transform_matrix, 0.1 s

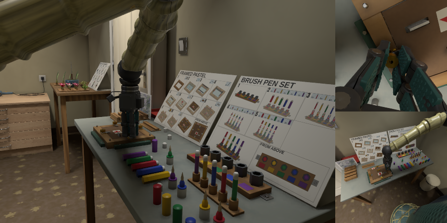R 628 -70 852, 0 0 -100, 79 62 0, 16. Camera 161 -872 1124, 61 76 -21, 78 -62 2
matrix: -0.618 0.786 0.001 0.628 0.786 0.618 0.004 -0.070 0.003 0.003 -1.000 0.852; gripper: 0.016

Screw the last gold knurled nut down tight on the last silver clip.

matrix: -0.202 0.979 0.002 0.629 0.979 0.202 0.004 -0.070 0.003 0.003 -1.000 0.851; gripper: 0.000
